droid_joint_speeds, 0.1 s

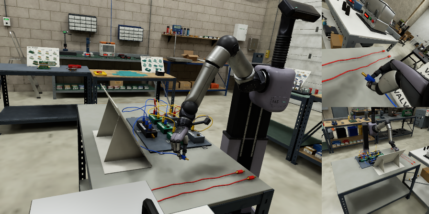R joints 143 39 -51 107 -59 29 61, 345 -528 77, 20 16 -97, 64 -77 0, 3, tips 13 28 104, 13 49 105, 6 37 56, -8 34 51. Torso joints 829. Base. Camera 1104 -745 503, -95 15 -29, 13 99 8

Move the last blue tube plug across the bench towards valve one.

[-0.09, -0.43, -0.04, 0.95, 0.76, 0.59, -0.53, 1.00, 0.000, 0.000, 0.000, 0.000, 0.000, 0.000, 0.000, 0.000, 0.000, 0.000, 0.000, 0.000, 0.000, 0.000, 0.000, 0.00]
